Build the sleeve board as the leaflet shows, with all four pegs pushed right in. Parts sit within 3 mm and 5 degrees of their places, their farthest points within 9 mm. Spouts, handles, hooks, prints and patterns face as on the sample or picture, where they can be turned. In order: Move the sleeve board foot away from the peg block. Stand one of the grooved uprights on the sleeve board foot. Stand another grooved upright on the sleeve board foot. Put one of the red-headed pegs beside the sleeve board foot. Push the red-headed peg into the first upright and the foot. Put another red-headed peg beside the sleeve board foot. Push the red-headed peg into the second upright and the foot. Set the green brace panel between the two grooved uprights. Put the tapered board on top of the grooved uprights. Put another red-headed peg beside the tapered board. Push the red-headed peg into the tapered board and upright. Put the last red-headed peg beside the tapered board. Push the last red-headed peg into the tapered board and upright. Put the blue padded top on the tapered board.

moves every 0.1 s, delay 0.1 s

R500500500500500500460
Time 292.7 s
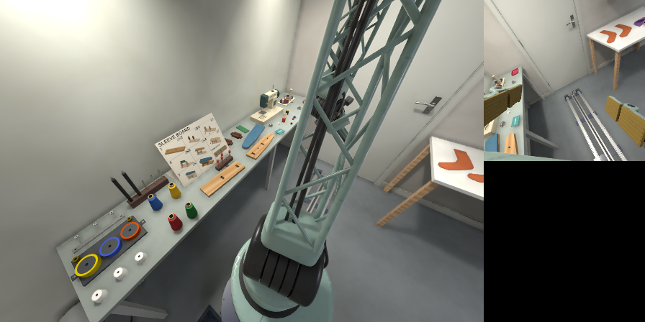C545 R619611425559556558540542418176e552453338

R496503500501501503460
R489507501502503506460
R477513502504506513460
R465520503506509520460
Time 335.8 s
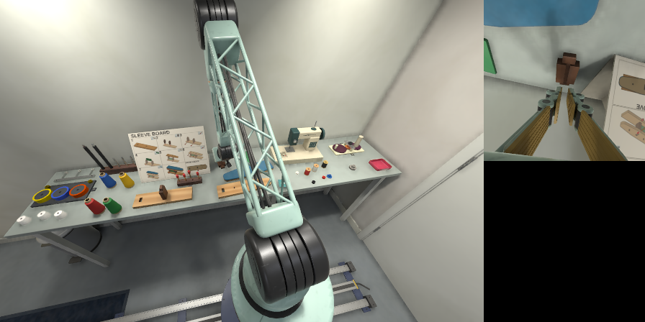C545 R466693458476571566406500466013e484516411

R500500500
R500500499500500500540
R502503494499500500540
R505505489498501499540
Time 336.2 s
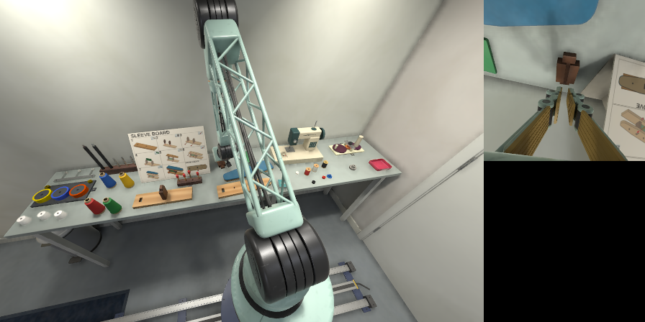C545 R466693458476571566406500466013e484515410

R506506487497501499540
R504506487497500499539
R503504492498500499500
hold
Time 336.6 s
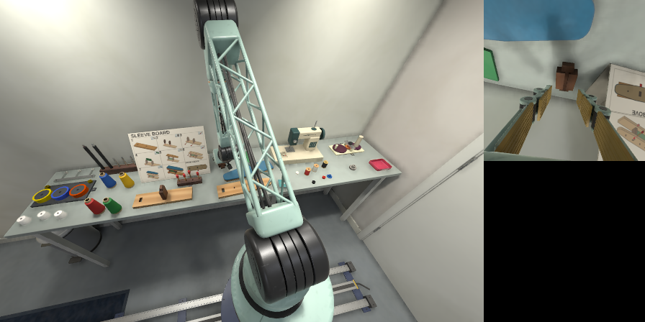C545 R468695454477573564406500467061e484516411

R500500500
hold
hold
hold
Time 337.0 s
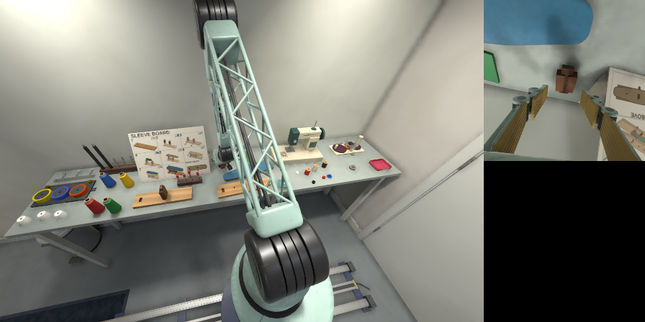C545 R468696452478574563406500467078e484516411

R499506503
R498512506
R496519509
R496522510
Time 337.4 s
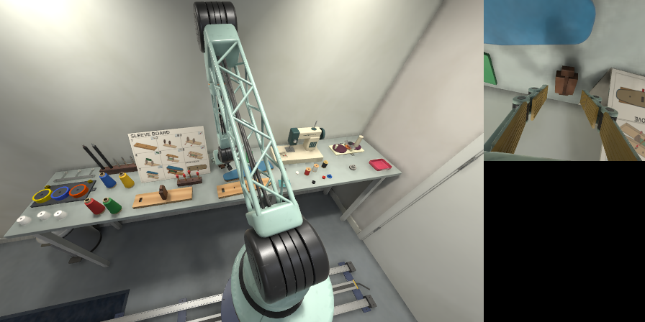C545 R468699454478574563406500467078e483518412

R497519509
R498513505
R499505502
hold
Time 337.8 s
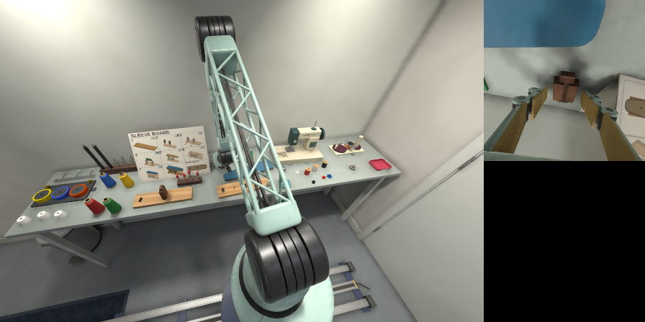C545 R466706457477574563406500467078e481526416

hold
hold
R500500500500500500462
hold
hold
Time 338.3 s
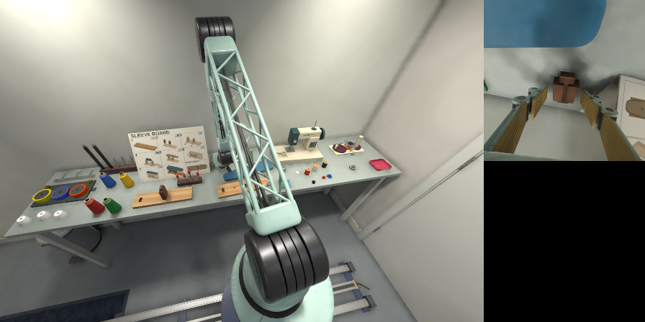C545 R466707457478574563406500467078e481527416

hold
hold
hold
hold
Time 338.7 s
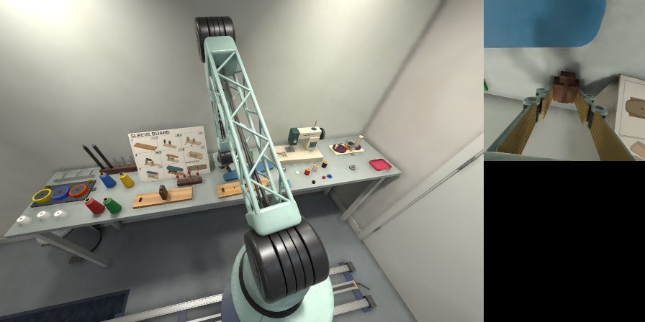C545 R466707457478574563406500467051e481527416

hold
R500499500
R500494500
R501487499499500499500
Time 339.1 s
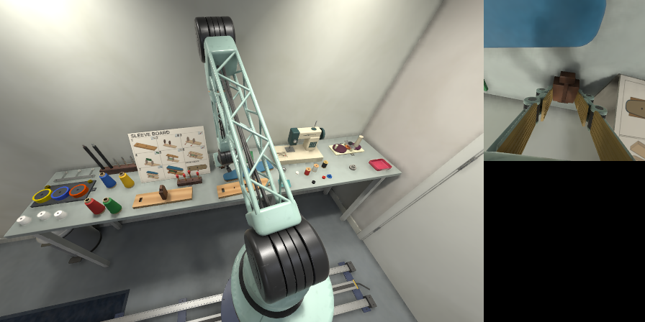C545 R466706457477574563406500467050e481526416

R504474495497502497500
R507463489495504495500
R506460480491507494500
R502462472489511494500
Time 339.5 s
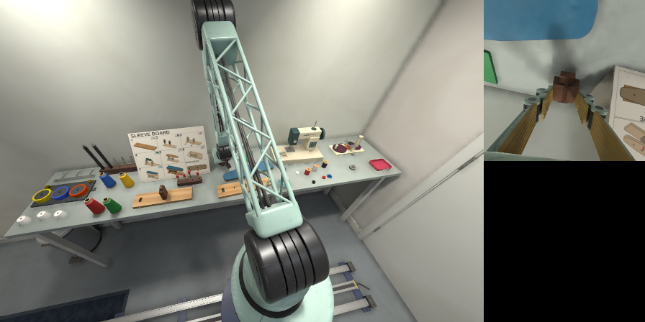C545 R468696455481577561405502469050e482513408

R490465465487515497500
R477468459485518501500
R463473458484520504500
R452477462485519508500
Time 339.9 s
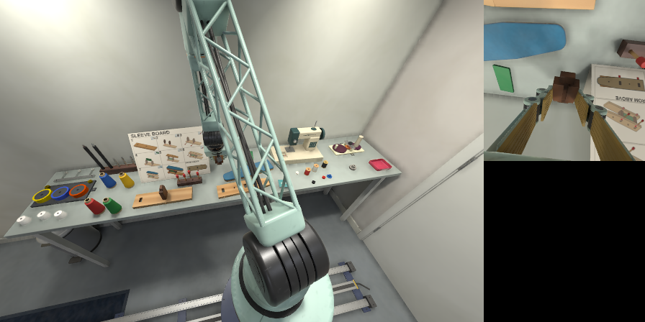C545 R465681440495587549401500488050e475490386

R445482465486517511500
R444486469487515513500
R444489473487514514500
R446489476487513514500
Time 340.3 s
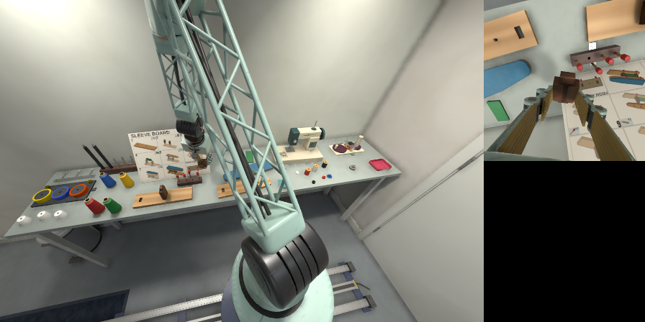C545 R443674425494594533402488517050e466481369

R447489479487512514500
R445489480486512514500
R442490480485512515500
R441493478483514517500
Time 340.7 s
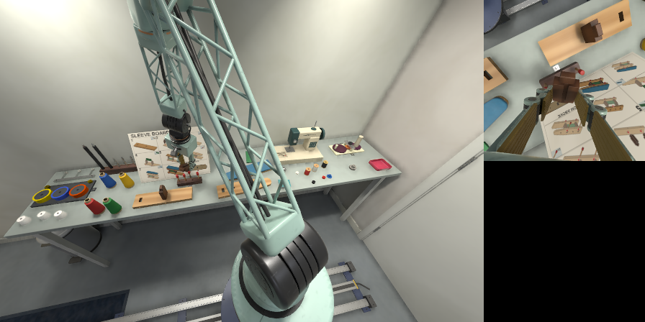C545 R425671415484597520410478537050e462479364

R438495476481517519500
R438500474480518519500
R441504472479518519500
R443509470478519520500
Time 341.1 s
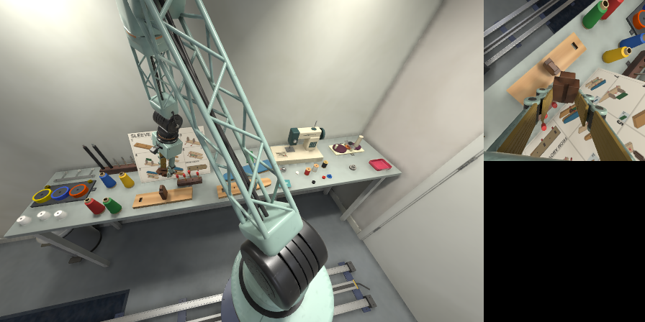C545 R396670402464593501430473566050e456483365

R444515469477519520500
R449522469477519518500
R456528470478520517500
R467532477482518514500
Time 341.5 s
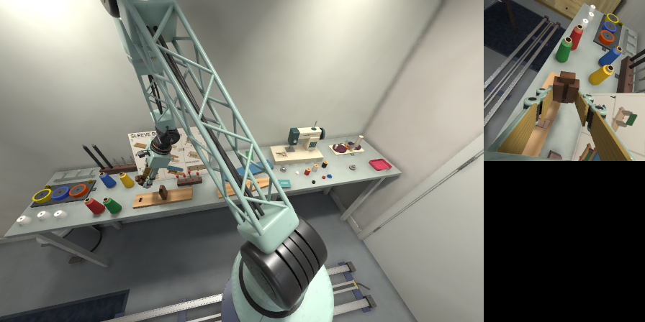C545 R373677388442580487459485590050e445496373

R479533486487515511500
R490526494492509506500
R497517498497504503500
R501508499
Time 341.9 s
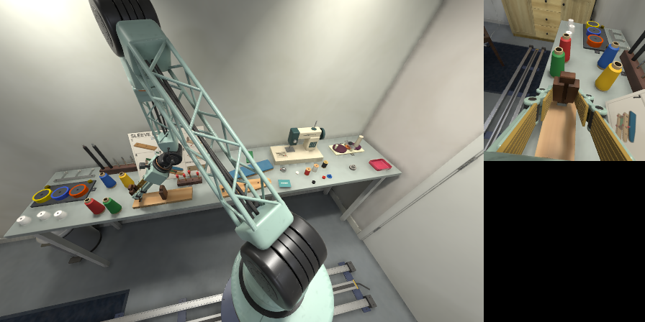C545 R363688381429568486480499598050e434515381

R500503500
R500501500
hold
hold
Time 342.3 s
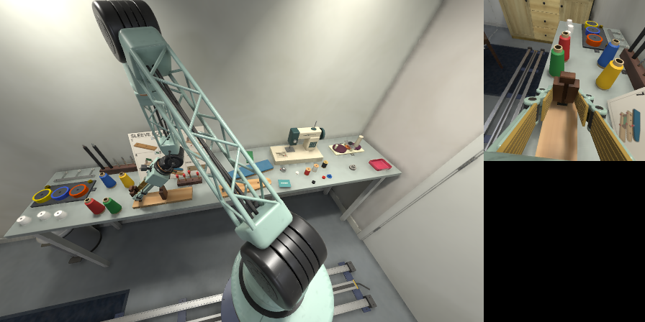C545 R362691381427567486481500598050e433517382

R501502500
R501504501
R501506501
R501506501
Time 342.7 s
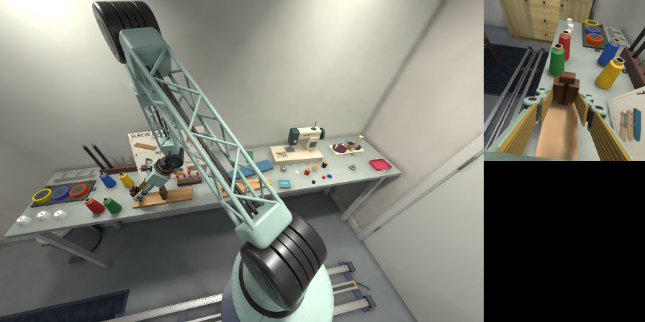C545 R363692381427567486481500598050e433518383

R500505500
R500504500
R500505500
R500506500
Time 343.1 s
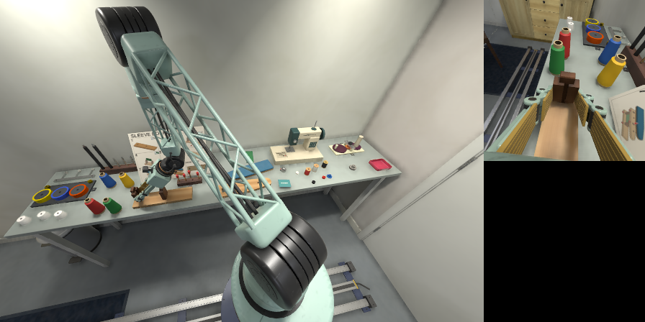C545 R363694381427567486481500598050e432520384

R500508500
R500509500500500498500
R500509500
R499509500
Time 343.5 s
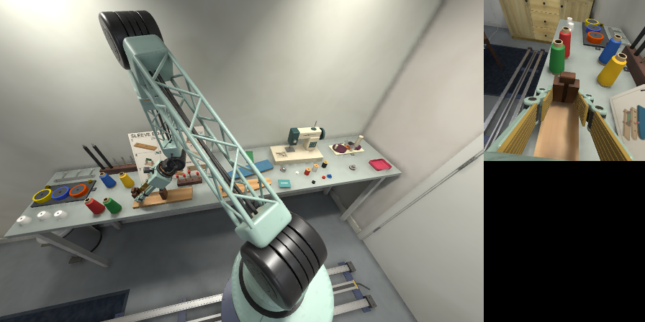C545 R363696381426566486481500598050e432522386

R500509500
R500509500
R500510500501501497500
R500510500
